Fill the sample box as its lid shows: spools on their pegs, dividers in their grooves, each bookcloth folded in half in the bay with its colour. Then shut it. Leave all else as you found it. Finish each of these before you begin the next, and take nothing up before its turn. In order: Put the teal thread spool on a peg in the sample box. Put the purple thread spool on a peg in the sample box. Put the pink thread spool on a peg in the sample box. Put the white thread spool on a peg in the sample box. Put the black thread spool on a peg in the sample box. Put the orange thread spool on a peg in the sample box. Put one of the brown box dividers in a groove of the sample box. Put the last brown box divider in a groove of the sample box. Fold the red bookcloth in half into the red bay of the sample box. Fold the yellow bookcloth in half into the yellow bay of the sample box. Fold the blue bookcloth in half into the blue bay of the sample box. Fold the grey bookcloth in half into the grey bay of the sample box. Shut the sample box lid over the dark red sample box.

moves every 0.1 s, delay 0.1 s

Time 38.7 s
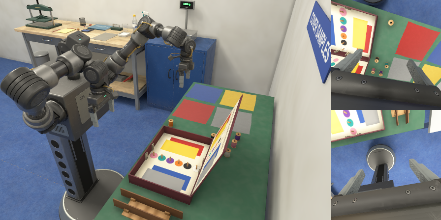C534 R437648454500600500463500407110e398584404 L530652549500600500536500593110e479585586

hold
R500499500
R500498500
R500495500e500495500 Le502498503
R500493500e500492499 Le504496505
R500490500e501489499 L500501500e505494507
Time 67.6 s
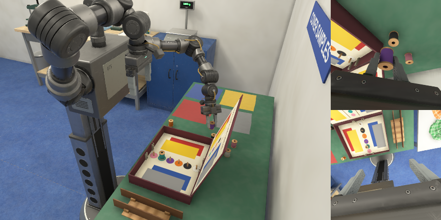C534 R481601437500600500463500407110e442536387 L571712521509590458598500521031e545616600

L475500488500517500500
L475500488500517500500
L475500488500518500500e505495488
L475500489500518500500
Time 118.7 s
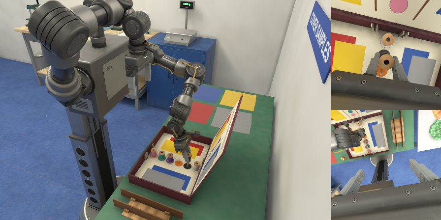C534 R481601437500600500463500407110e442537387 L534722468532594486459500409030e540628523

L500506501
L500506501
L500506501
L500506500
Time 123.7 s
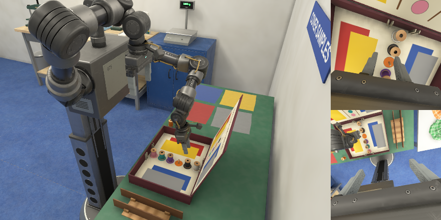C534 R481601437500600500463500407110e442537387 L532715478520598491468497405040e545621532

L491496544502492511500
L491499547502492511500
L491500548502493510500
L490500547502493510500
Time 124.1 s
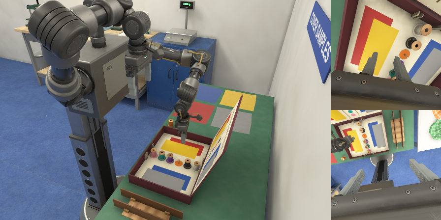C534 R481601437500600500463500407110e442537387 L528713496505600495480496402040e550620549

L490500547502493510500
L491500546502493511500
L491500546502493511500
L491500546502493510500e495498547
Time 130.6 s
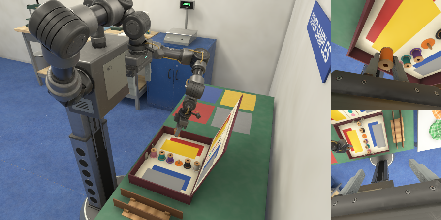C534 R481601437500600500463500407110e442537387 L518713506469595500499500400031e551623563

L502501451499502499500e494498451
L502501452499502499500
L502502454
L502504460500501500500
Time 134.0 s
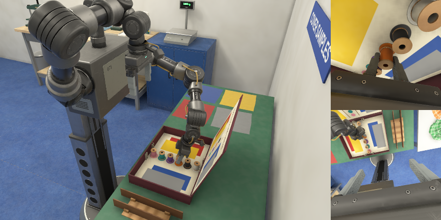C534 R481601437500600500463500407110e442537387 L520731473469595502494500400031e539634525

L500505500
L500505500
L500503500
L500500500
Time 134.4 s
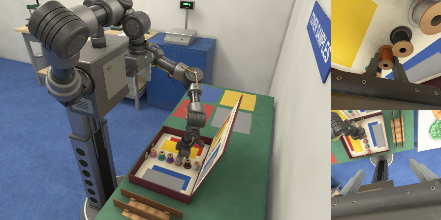C534 R481601437500600500463500407110e442537387 L520733473469595502494500400031e539635524

hold
hold
hold
hold
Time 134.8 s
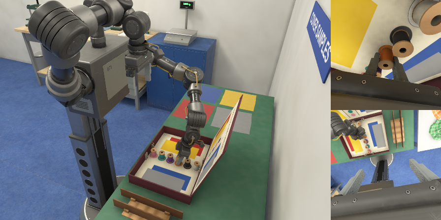C534 R481601437500600500463500407110e442537387 L520733473469595502494500400031e539635524

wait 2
L499500500
L499500500500500500506
hold
L500500500500500500510
L500500500500500500504
L500499500
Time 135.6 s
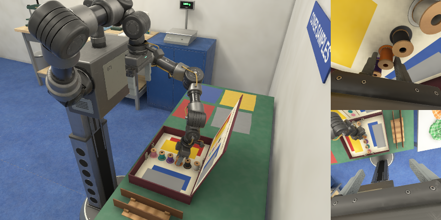C534 R481601437500600500463500407110e442537387 L520733473469595502494500400041e539635524

L500496500
L500492500500500500504
L500486500
L500481500
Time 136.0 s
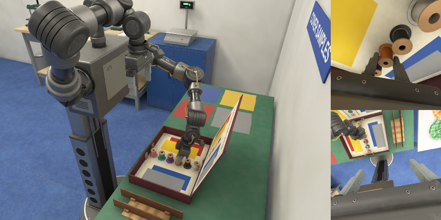C534 R481601437500600500463500407110e442537387 L520731473469595502494500400035e539634525

L500478500
L500479501
L500482501
L500489500
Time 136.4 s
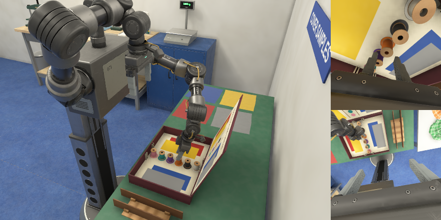C534 R481601437500600500463500407110e442537387 L520723473469595502494500400040e541629526

L499494500
L500498500
hold
hold
hold
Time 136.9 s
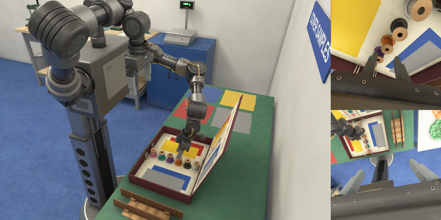C534 R481601437500600500463500407110e442537387 L520721473469595502494500400040e542627527

R500501500500502500500 L500499500
R500503499500504500500e496498500 L500498501500499500500
R501507497500507500500e492497500 L500497502500498500500
R501510496500510500495e491496500 L501496503499497500500
R501513495500514500500e492498498 L501494503499497501500
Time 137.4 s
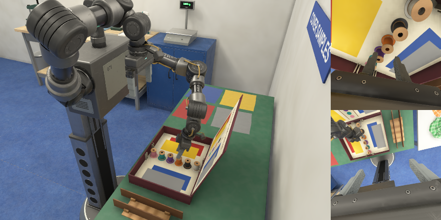C534 R481602436500600500458500409110e441536387 L520720474469595502495500400040e542627528

R501515493500518500493e493499497 L502492504499496501500
R502517492500519500500e492498498 L501492504500496501500
R502517492500520500497e495500498 L502492504500495501500
R502517493500520500500e500505495 L501492504500495501500
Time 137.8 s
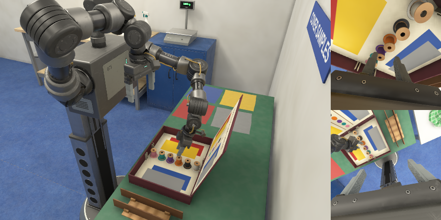C534 R482608434500600500439500421103e438536386 L520717475468595499501499400040e544626531

R502518493500520500497e504509492 L501492504499496501500
R502518492500520500500e506510491 L502491504499496501500
R502518492500520500500e506509491 L502491504499495501500
R502518492500520500500 L502492505500495501500
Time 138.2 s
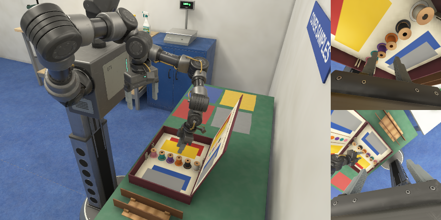C534 R482615431500600500419500441097e439538384 L521714477467594496507498400040e546625536

R502518493500520500495 L501492504500495501500
R502518493500520500500 L502491504500496501500
R502518492500520500497 L502491505499495501500
R502519492500520500500 L502491506499495501500
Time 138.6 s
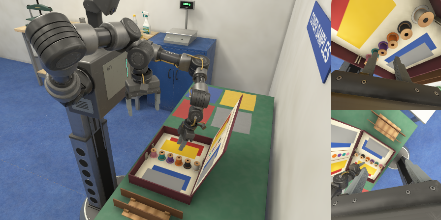C534 R483622428500600500406500466092e442542381 L522711478466594494514498401040e547624540

R502519492500520499500 L502492508499494501500
R501519493500520499500 L503491509499493502500
R501520493500520500495e505509494 L504491511499492502500
R501521493500520500500 L504491512499491502500
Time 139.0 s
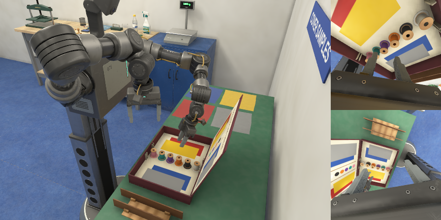C534 R484630424500600500400500493089e444547377 L523707481466593489522497402040e549623547

R502521492500520500500 L504491513499491502500
R501521492500520500500 L504491514499491502500
R501521492500519500495 L505490514499491502500
R501521493500519500500 L505490514499491502500
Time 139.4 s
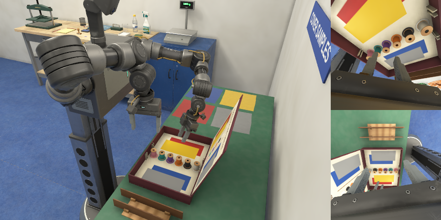C534 R485639421500600500402500521084e447552374 L524703486465592484534496406040e550623556

R502521493500520500497 L505491514499491502500
R502521493500520500500 L504491513499491502500
R501521493500520500500e505511496 L504491513499491502500
R501521492499520500500 L504491513499491501500
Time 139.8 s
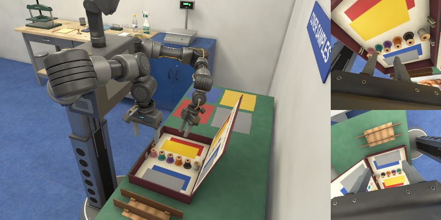C534 R485647418500600500412500547076e450558371 L526700492465591478546496411040e551622567

R501520492499520500495 L505491514499491501500
R501521493500520500500 L505490514499491502500
R501522493500520499497 L505491514499491502500
R501522493500520499500 L504491512499491502500
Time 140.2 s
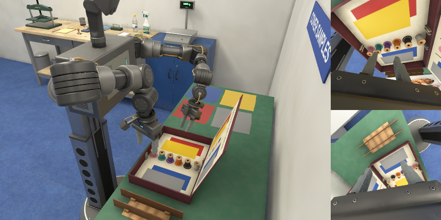C534 R486656415499600500429500570071e452563370 L528696497467590472557496418040e550621577

R501522494500520500500 L505491512499491502500
R501522494500520500500 L504492513499491502500
R500522495500520500495 L505492513499491502500
R501523495500520500500 L504492513499490502500e495494522
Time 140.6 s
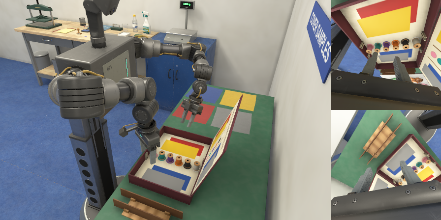C534 R486665413500600500451500587068e454570367 L530692502468589467567496426040e548620586

R501523496500520500497 L504492512499490502500
R501523495500520500500e506514498 L504492512499491502500
R500523495500520500500 L505492512499491502500
R501523495500519500500 L505492512499491502500
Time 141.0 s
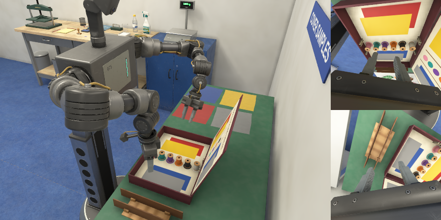C534 R487674411499600500477500597060e457577366 L532689507471588461577497436040e546619595

R500523496500520500495 L505492513499491502500
R500523496500520499500 L505492512499491502500
R501523495499520499497 L504492512499491502500
R501523495499520500500 L504493512499491502500
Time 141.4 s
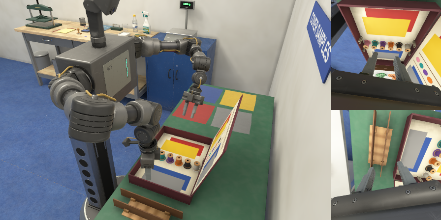C534 R487684409500600501505500600055e458584364 L534686512474586457584498446040e543618603

R500521495500519500500 L504493512499491501500
R500518496500516500500 L504494510499492501500
R500515497500513500500 L503494508499494501500
R501511498500509500500 L502496506499496501500
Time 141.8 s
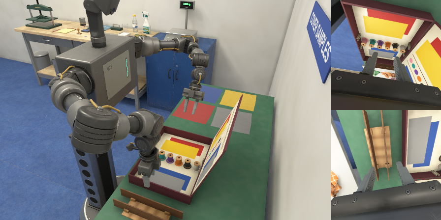C534 R487692407500600500530500595052e459591363 L535683517478585452590499457040e540617610

R500507499500506500497 L502498504500497501500
R500503499500503500497
R500501500500501500497
hold
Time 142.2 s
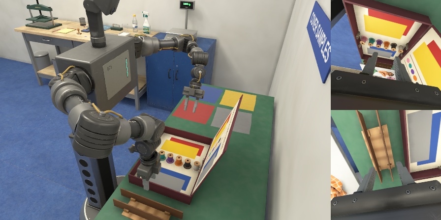C534 R487696406499600500540500592049e460594363 L536682519479585451592500461040e538616612

hold
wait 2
R500504500
R500510500500500499493
R499520501
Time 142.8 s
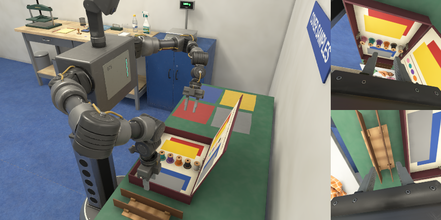C534 R487697406500600500539500592049e460594363 L536682519479585451592500461040e538616612

R499527501500500500488
R499532501
R499534501500500500494e503531500
R498535502500500499500
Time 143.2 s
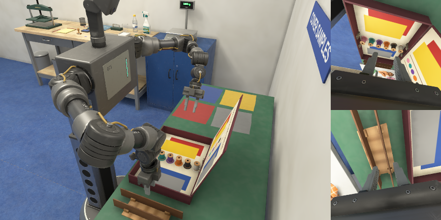C534 R487708407500600500539500592031e462602364 L536682519479585451592500461040e538616612

R499534502500500499496
R499530501
R499527500
R500523501
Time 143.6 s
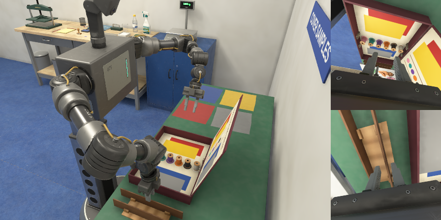C534 R487721407500600500539500592026e463614364 L536682519479585451592500461040e538616612

R500520500500500499495
R500517500
R500515500500500500494
R500511500e499511502
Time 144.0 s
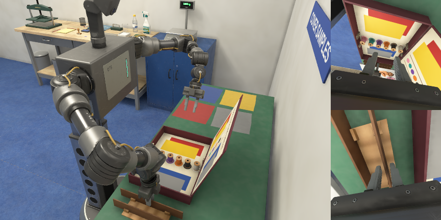C534 R487729407501600500539500592016e463620365 L536682519479585451592500461040e538617612

R500507501
hold
hold
hold
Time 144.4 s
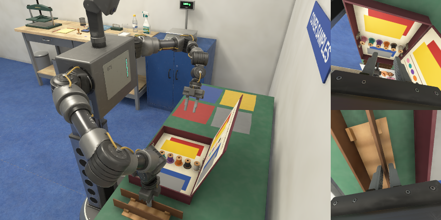C534 R487731408501600500539500592015e463623366 L536682519479585451592500461040e538616612

R499499500500500500494
hold
R500500499
hold
R500500500
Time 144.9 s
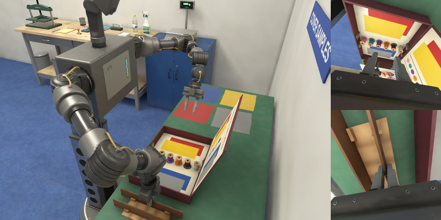C534 R487731407501600500539500592009e463623366 L536682519479585451592500461040e538616612

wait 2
R500500500500500500503
R500500500500500500503
R500500500500500500503
R500500500500500500494
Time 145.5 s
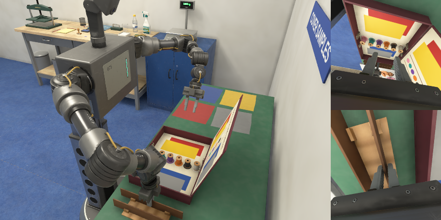C534 R487731407500600500539500592012e463623366 L536682519479585451592500461040e538616612

hold
hold
hold
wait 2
R500500500500500500490
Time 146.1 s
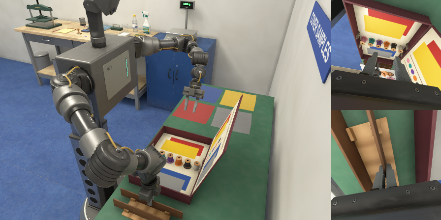C534 R487731407500600500539500592005e463623366 L536682519479585451592500461040e538616612

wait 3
R500498500
R500496500
R500493500
R499490500
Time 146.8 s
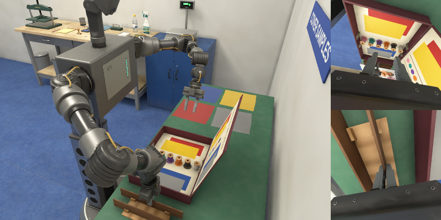C534 R487731407500600500539500592004e463623365 L536682519479585451592500461040e538616612

R499485500
R499480501
R499475501
R499473502
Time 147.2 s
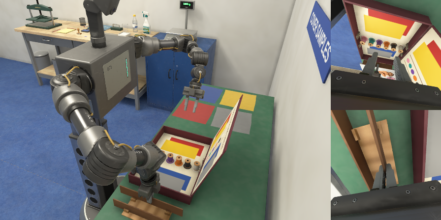C534 R486725407501600500539500592004e462619364 L536682519479585451592500461040e538616612

R500474507
R503476513
R507481521
R511487528
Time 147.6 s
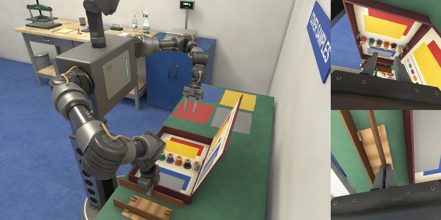C534 R487715410501600500539500592004e463612364 L536682518479585451592500461040e538616612

R514493535500499501500e533495525
R517497540e537498532
R518499543e537500535
R518499545
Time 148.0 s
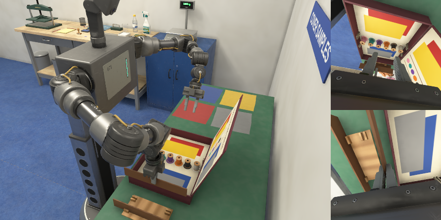C534 R492711423500600500539500592004e475610374 L536682519479585451592500461040e538616612

R518499545
R518499544
R519499544
R518500543
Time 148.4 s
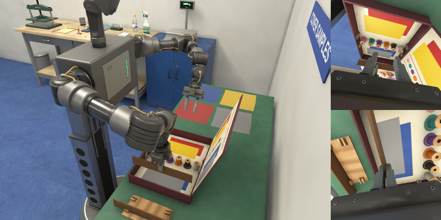C534 R499711441500600500539500592004e488612389 L536682519479585451592500461040e538616612

R518499544
R518500544
R518499543e517501541
R518499543e515501542
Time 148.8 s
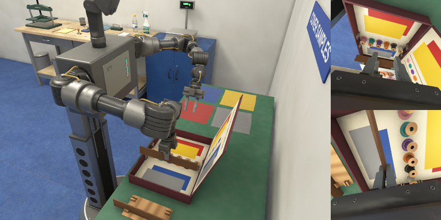C534 R507711459500600500539500592004e497613406 L536682519479585451592500461040e538616612

R518499543e513499542
R517500542
R516502536
R513504529
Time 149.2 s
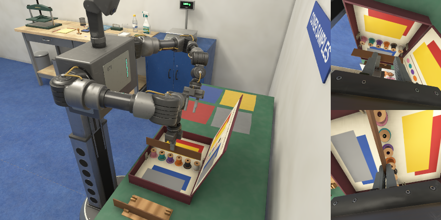C534 R514711476500600500539500592004e502614423 L536682519479585451592500461040e538617612

R510507519
R507508511
R504509505
R502508501
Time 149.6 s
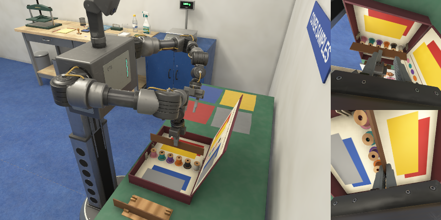C534 R518713485500600500539500592004e504616433 L536682519479585451592500461040e538616612

R502506499
R501504499
hold
hold
